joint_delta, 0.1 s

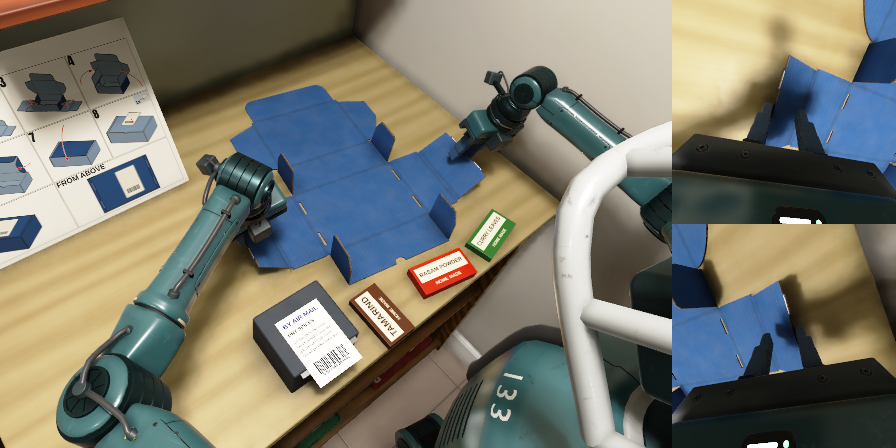R joints 47 54 -40 78 68 -80 19, 551 -398 57, 26 13 -96, -10 -98 -17, 33. L joints 63 22 -67 83 57 -82 58, 558 73 55, 25 -14 -96, 7 -99 16, 33. Torso joints 377. Base. Camera 113 270 758, 45 -39 -80, -50 -85 13

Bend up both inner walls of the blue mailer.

R543467490462525438477497 L517469516455553480461497
